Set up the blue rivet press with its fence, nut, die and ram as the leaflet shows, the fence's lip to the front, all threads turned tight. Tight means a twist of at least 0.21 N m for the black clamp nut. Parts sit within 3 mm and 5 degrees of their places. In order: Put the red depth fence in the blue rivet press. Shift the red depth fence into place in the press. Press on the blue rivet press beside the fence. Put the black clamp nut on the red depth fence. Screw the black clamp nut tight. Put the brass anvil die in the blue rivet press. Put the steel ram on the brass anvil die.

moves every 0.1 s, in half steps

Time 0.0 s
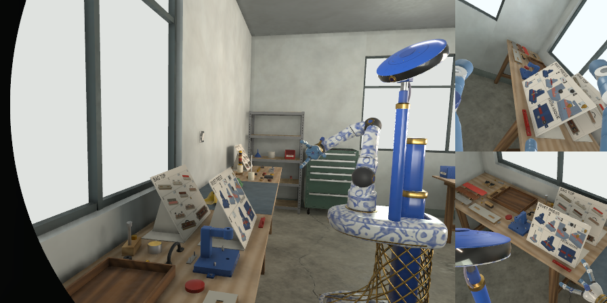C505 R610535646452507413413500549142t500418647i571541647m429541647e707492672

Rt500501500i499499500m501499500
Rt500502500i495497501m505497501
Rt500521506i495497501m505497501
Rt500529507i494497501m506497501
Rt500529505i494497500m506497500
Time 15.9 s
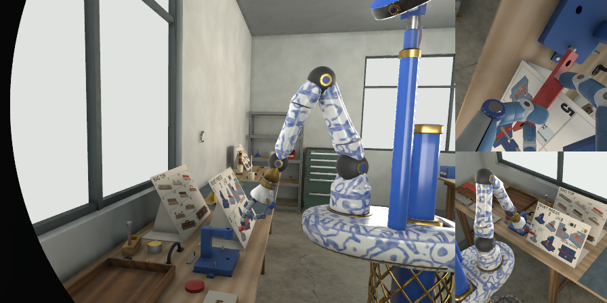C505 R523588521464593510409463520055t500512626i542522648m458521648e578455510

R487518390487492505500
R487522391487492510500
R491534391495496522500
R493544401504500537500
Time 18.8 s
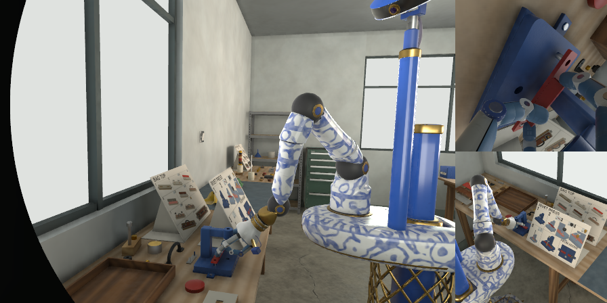C505 R499608496434573516428432515055t500512626i542521648m458521648e558482478

R500514500
R500514500
R502510501
R501506503
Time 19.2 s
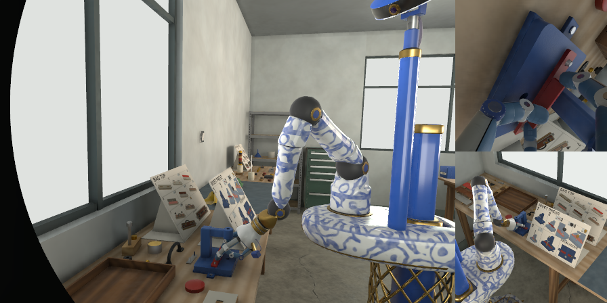C505 R499610496433573516428432514055t500512626i543521648m459522648e557484477

R499504502
hold
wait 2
R500498500
R500494500
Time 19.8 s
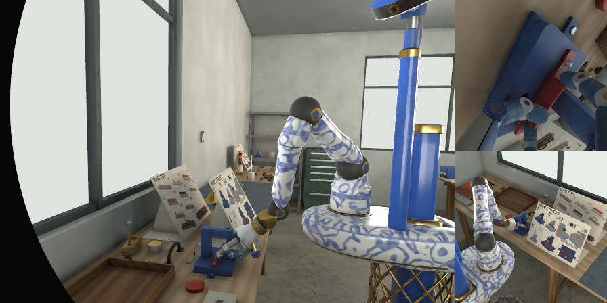C505 R499610496433573516428432514055t500512626i543522648m459522648e556484477

R499488502
R501482503
R502480501
R500480500
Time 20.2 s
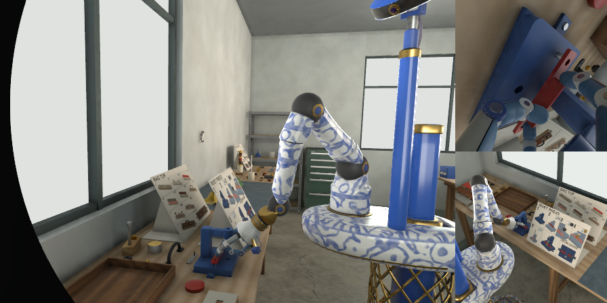C505 R499606496434573515428432515055t500512626i543521648m459521648e558481478

R500486500
R500490500
hold
hold
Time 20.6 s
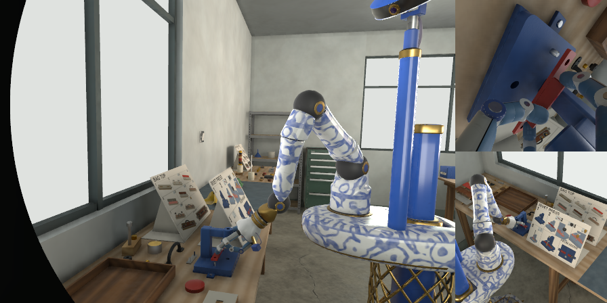C505 R499605496434573515428432515055t500512626i543521648m459521648e560479479

hold
R499506502497500503500
R498510504494498504500
hold
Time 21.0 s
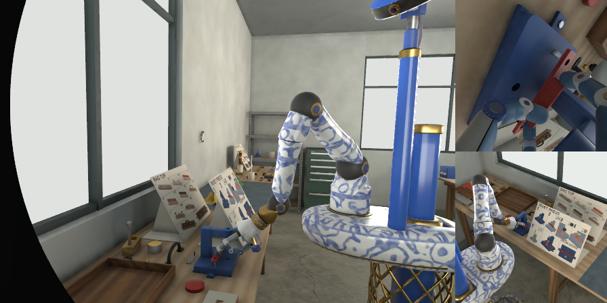C505 R499606497432572514429431516055t500512626i543521648m459521648e558481480

R500502500497500501500
R501502498
hold
R501502498
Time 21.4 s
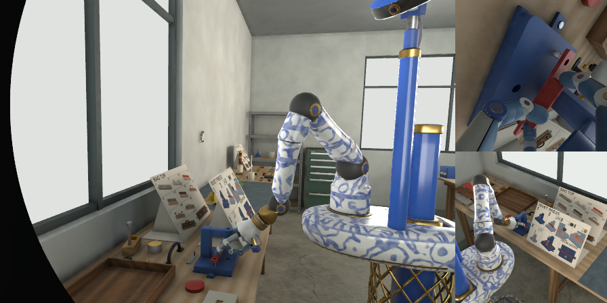C505 R499606496432572513430431517055t500512626i543521648m459522648e557481481

R503502499
R502502501
R500502504
hold
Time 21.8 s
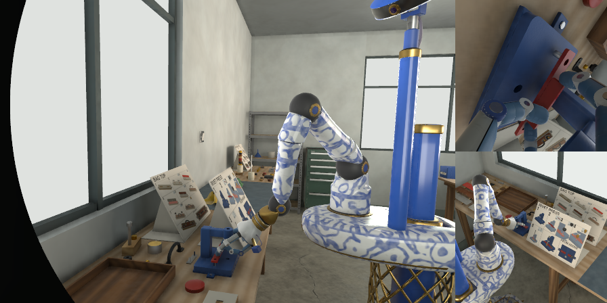C505 R499607497432572513430431516055t500512626i543521648m459523648e557481481

R497502501
hold
R499502497
hold
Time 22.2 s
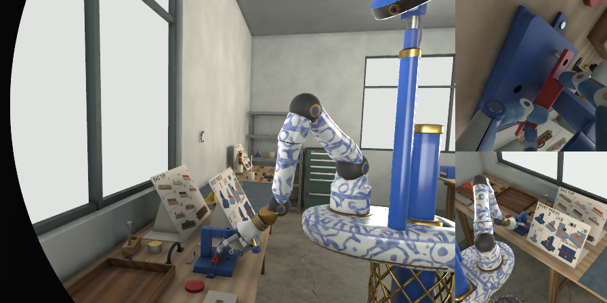C505 R499607497432572513430431516056t500512626i542521648m458524648e557481480

R501504498
R500508500t500500501
R500512500m508495500
R499516502i493500500m505494500
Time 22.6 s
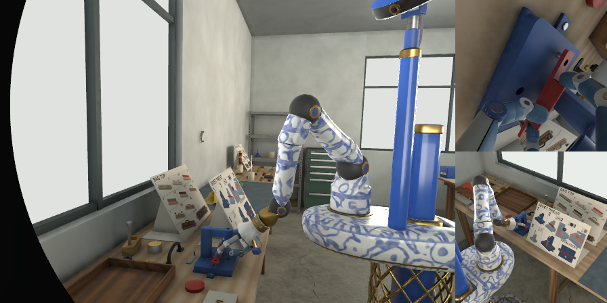C505 R499608497432572514430430516057t500512627i542521648m459527648e556483480

R497520501t500500499m505492500
R497520501
R498516499t500499499
R500514500t500500499i494496500
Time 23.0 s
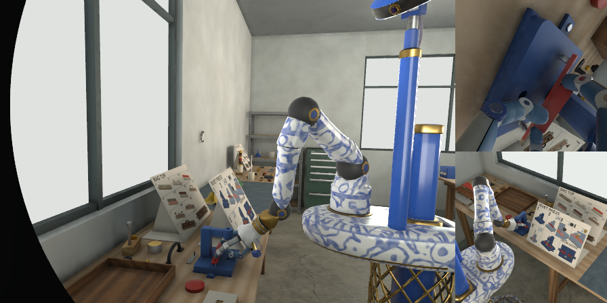C505 R499610497431571514431430516060t500512626i542526648m458533647e555485479

Rt500500498i495495500m505485500
Ri496494500m503490501
Ri496493500
R500510500497500497500
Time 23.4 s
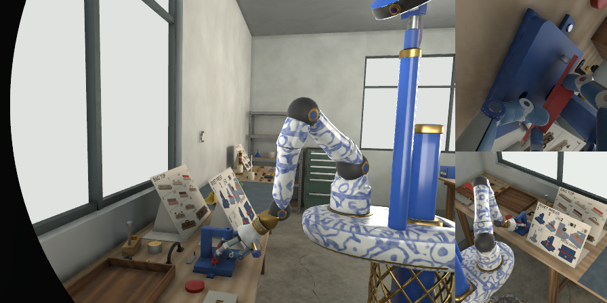C505 R499610497431571513431430516062t500512624i542526648m458534647e555485479

R500506500m502490501
R500502500
R500496500
R502490501
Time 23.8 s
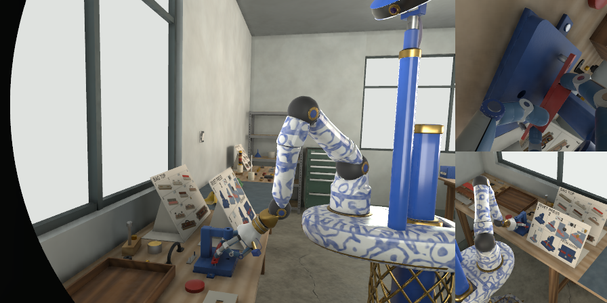C505 R499609496431571513430430516059t500512624i541522649m457531648e555484479

R502484501t500500502i496496500
R501482503i496500500
R499484502t500500503i497502500m504499500
R498490499t500500501m504501500
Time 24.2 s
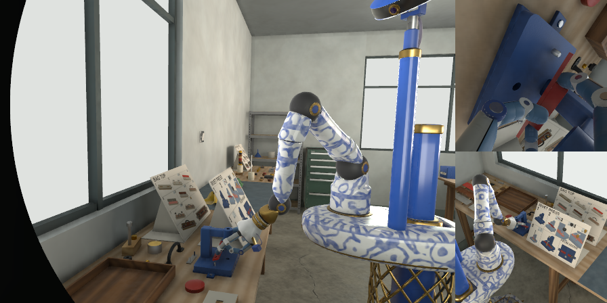C505 R499606497432572513430431516057t500512627i541521649m456526648e557480481

Rt500500498i497500500m503500500
Rt500500499m502498500
hold
hold
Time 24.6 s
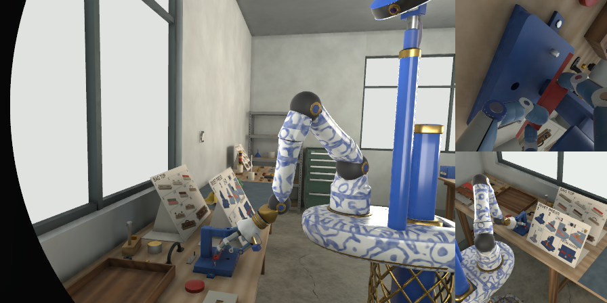C505 R499605497432572513430431516057t500512626i541521649m456525648e557480481

R509496500
R517496496
R524500491497500501500
R527508488
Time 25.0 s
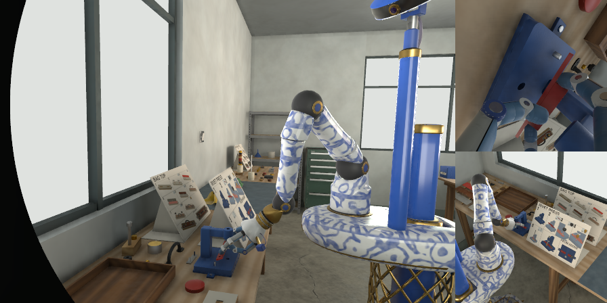C505 R503605495432572512430431517057t500512626i541521649m455525648e559479481

R521514492497500501500
R514520493497500501500
R508522497
R504520500
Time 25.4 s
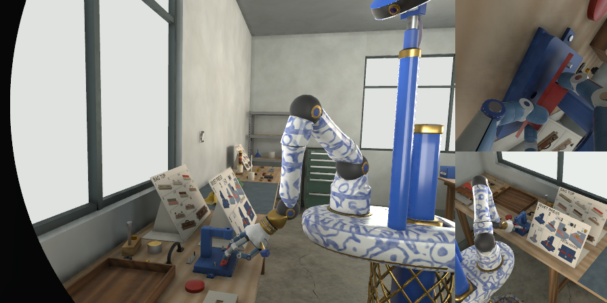C505 R506609494431572511430431518057t500512626i541521649m455525648e557483478

R506516501
R507512499
R507508499
R505506498498500499500
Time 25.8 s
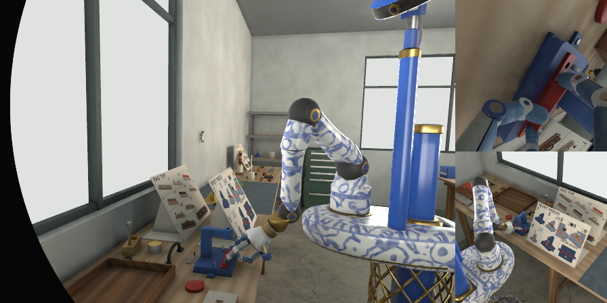C505 R507612494431572511431430518058t500512626i541521649m455528648e556485477

R503506499
R502504501t500500498i497499500m503495500
Ri496498500m502493500
hold
R500502500
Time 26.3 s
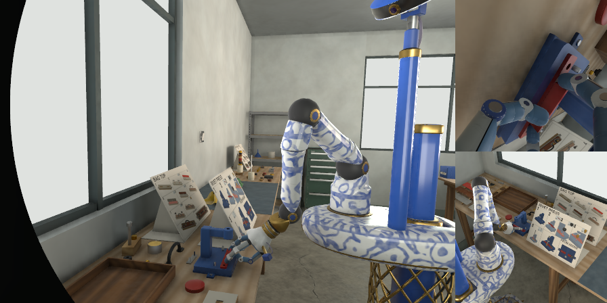C505 R507612494431572511431430518058t500512624i540522649m455529648e555486477

R500494500
R500486500i497498500m502492500
R495476502498504499500
R488470503496506498500i497499500
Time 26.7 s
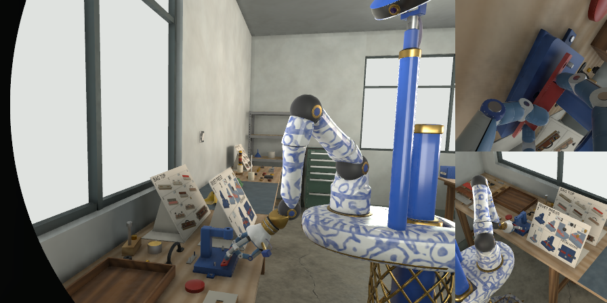C505 R507608494432572511430431520055t500512624i539520649m454522648e557483478

R483476504496506498500t500500501i495498500m502499500
R479486504i494497500m502499500
R477494503500502500500t500500501m502498500
R478500506t500500501
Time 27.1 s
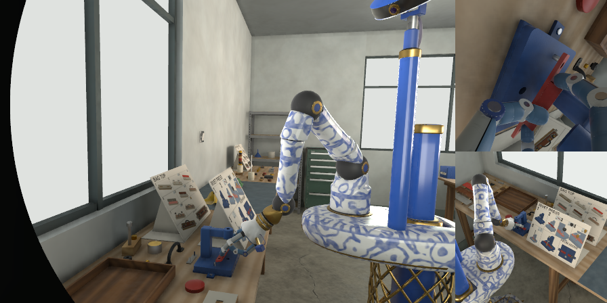C505 R502606494433573512431432523054t500512625i538517649m453521648e558480481

R483502504t500500502i497499500
R490500502
hold
hold
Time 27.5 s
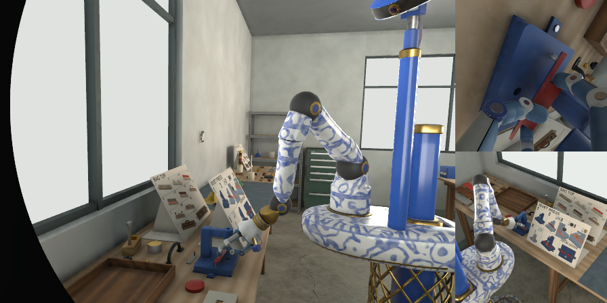C505 R500606495432573512431432523054t500512627i538517650m453520648e557480481

R500500500
hold
hold
R504500500501498498500
R509500500504496495500
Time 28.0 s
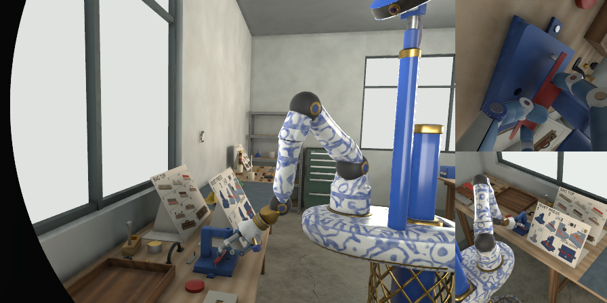C505 R500606495433573512430432522054t500512627i538517650m453520648e557480481

R515500500505496493500
R521502498506494492500
R518508499506494492500
R512514499
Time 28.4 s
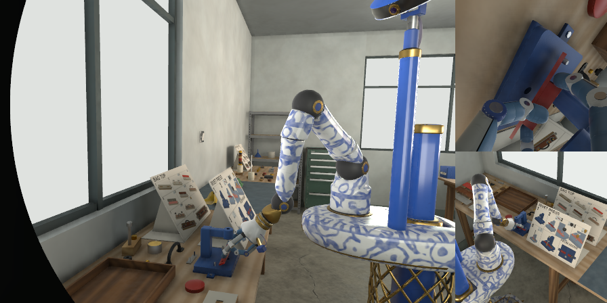C505 R504607495436576513426435516054t500512627i538517650m453520648e559479481

R509514500
R510510498501500498500
R510510498
R507510499
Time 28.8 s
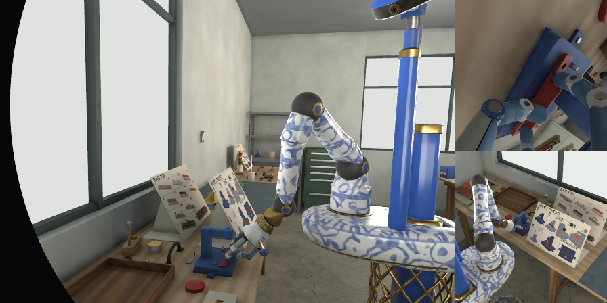C505 R506610494437577513425436516054t500512627i538517650m453520648e558481479

R506506501
R506506501m503498500
Rt500500499i497497500m502496500
Ri497495500m501494500
